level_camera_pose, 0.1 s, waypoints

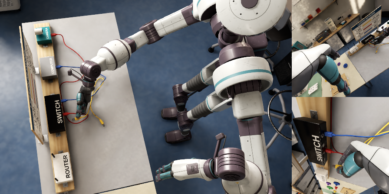R -149 1631 521, -17 6 -98, 4 100 5, 0, tips 21 43 153, 24 70 155, 9 56 79. L 269 1184 176, 0 100 0, 99 0 13, 119, tips 21 14 152, 30 -130 154, 6 -130 154. Base. Camera 1711, 12 92 36, 99 -12 0
R463908380483506402504600505000t500500500i500500500m500500500 L567796294500600500599500513119t500500500i500500500m500500500 B500500500

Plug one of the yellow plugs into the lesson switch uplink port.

R461910379477503403512599500001t502514496i503485495
